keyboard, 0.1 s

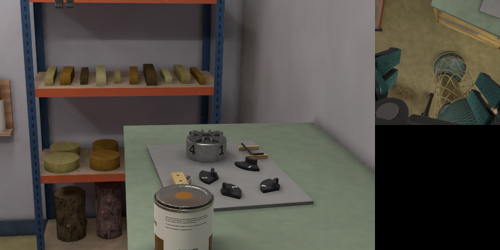R -350 126 1598, 0 100 0, 20 0 -98, 112. Base. Camera 517, 0 29 96, 100 -2 0

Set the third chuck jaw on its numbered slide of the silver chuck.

B 27 0 0.0
